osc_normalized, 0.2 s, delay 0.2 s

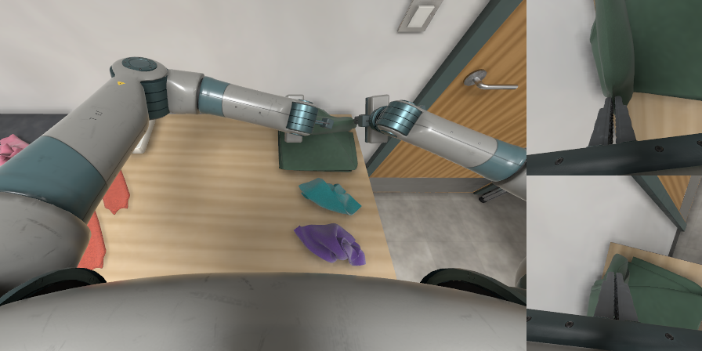R 667 -337 953, 69 -7 -72, -72 -10 -69, 3. L 668 -89 953, 69 0 -72, -72 0 -69, 5. Base. Head 0 60. Camera 123 -2 1509, 50 0 -87, 0 -100 0

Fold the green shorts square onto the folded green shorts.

[-0.107, -0.001, -0.090, 0.014, -0.026, -0.009, 0.99, -0.103, 0.001, -0.089, 0.001, -0.022, -0.001, 0.93, 0.000, 0.000, 0.000, 0.000, 0.000]
